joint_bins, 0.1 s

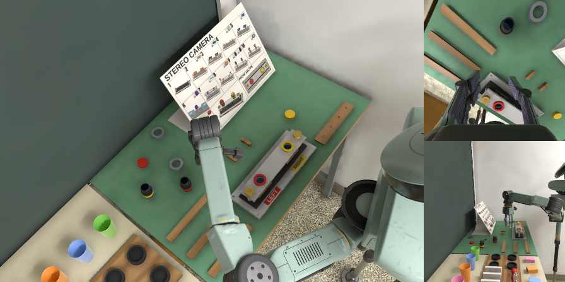R joints -60 111 73 113 63 96 99, 638 -12 957, -1 0 -100, 40 -92 0, 58. Torso joints 589. Base. Camera 323 447 2007, 30 -45 -84, -91 -40 -11

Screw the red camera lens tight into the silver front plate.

133 127 132 118 131 128 103 124 128 128 128 128
